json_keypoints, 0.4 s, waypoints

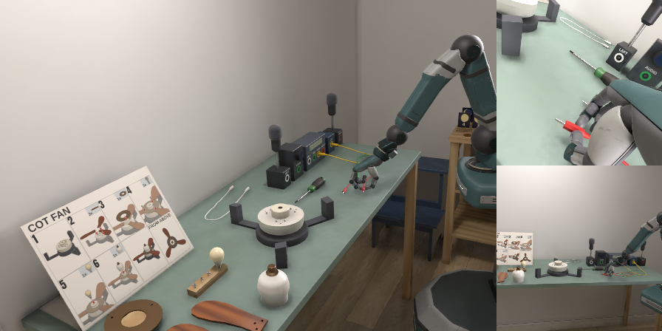R 496 146 18, 2 27 -96, 100 -9 -1, 0, tips 17 35 106, 19 55 108, 6 43 67. Base. Camera 463 1680 746, 27 -89 -37, -96 -25 -10
{"arm": {"points": [493.5, 112.9, 133.6, 485.9, 146.4, 18.2, 505.8, 144.6, 18.1], "thumb": [17.4, 34.7, 106.0], "index": [18.7, 55.1, 107.6], "middle": [6.2, 43.4, 67.4]}, "base": [0.0, 0.0, 0.000]}

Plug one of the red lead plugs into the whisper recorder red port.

{"arm": {"points": [493.6, 113.1, 156.0, 486.0, 146.4, 40.5, 505.9, 144.6, 40.4], "thumb": [18.1, 41.1, 103.1], "index": [20.0, 48.0, 103.8], "middle": [6.3, 43.4, 63.5]}}
